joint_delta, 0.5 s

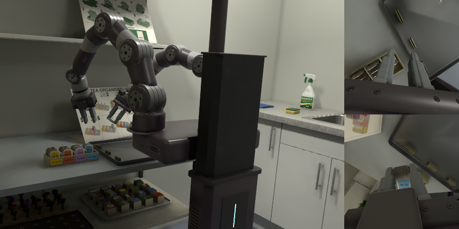R joints -15 46 18 65 48 45 26, 571 68 140, 10 57 -82, -68 -56 -48, 29. L joints 17 21 23 97 38 41 97, 480 221 170, 20 -36 -91, -62 -77 17, 28. Torso joints 698. Base. Camera -887 774 475, 79 -58 -18, -58 -81 5

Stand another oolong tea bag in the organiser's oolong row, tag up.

R468496552499804492489498 L519519533480841541550500 B500500500
